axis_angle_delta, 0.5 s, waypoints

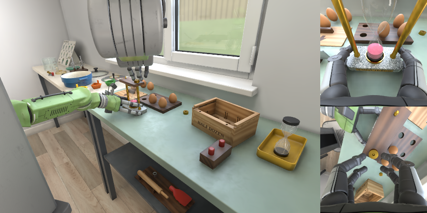R 514 -27 188, 0 0 -100, 100 -6 0, 33, tips 18 -24 147, 18 25 146, -18 24 147, -18 -24 146. L 533 39 30, 77 -48 -42, -52 -85 0, 103, tips 18 64 149, 18 -55 151, -18 -72 146, -18 79 143. Base. Camera -190 -322 390, 87 25 -43, 26 -96 -4

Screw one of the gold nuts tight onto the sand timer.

right position: 1.7 0.9 0.1; rotation: 0.00 0.00 1.00 64.0; gripper: 3.4; index: 0.0 0.0 0.0; middle: 0.0 0.0 0.0; ring: 0.0 0.0 0.0
left position: 0.0 -0.1 0.0; rotation: 0.97 -0.18 -0.13 0.3; gripper: 8.8; thumb: 0.0 -0.5 0.1; index: 0.0 1.7 0.1; middle: 0.0 2.4 0.6; ring: 0.0 -3.0 0.9
base: 0.0 0.0 0.0
